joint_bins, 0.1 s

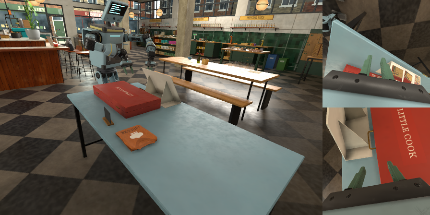R joints 93 51 -104 113 43 -74 94, 504 -280 202, 53 -20 -83, -34 -94 1, 63. L joints 103 14 -126 72 -60 41 -47, 540 44 151, 7 -34 -94, 100 1 7, 26. Torso joints 511. Base. Camera 1524 -1624 588, -40 82 -41, 89 45 4

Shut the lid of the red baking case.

130 134 130 137 132 126 125 159 128 128 128 128 128 128 128 59 128 128 128 128
